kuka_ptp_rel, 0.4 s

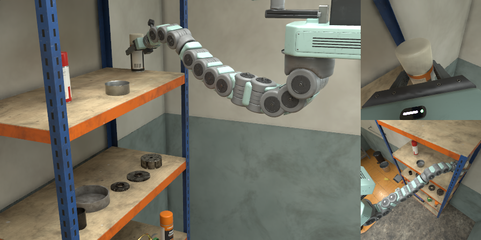R joints 8 33 7 6 -9 -19 6, 961 -354 1464, 79 -46 -40, -50 -86 0, 65. Torso joints 404. Base. Camera -90 1405 1762, 40 -86 -30, -91 -42 -2

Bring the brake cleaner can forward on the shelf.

PTP_REL {A1 0.06, A2 0.54, A3 -0.10, A4 -0.55, A5 -0.44, A6 0.23, A7 0.08}
GRIP(55.3)
